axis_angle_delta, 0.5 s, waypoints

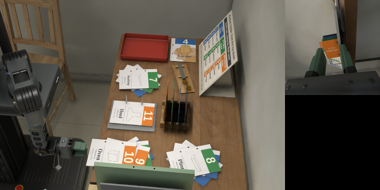R 383 -250 35, 100 -1 -1, -1 0 -100, 33. Base. Camera 734 -1238 1464, -6 69 -73, 100 9 0

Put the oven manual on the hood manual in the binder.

position: 2.7 0.0 -1.7; rotation: -0.69 0.38 -0.62 0.1
